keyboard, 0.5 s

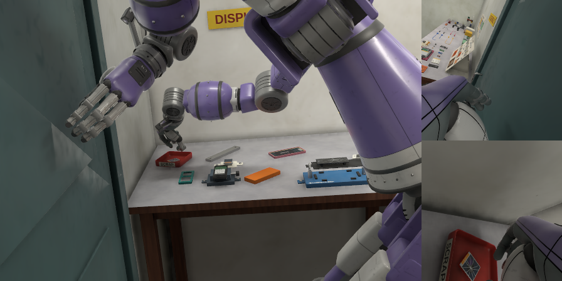R -160 500 1608, 28 92 25, -64 -2 77, 19, tips 17 23 106, 17 70 107, 6 44 74, -10 40 66. L -239 184 843, -84 55 -3, -8 -7 99, 96, tips 15 12 123, 21 -106 124, 4 -106 125, -13 -107 122. Base. Camera 545, -3 29 96, 100 9 0

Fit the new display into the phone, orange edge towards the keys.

R> d64 r3 s25 i3 q19 l2
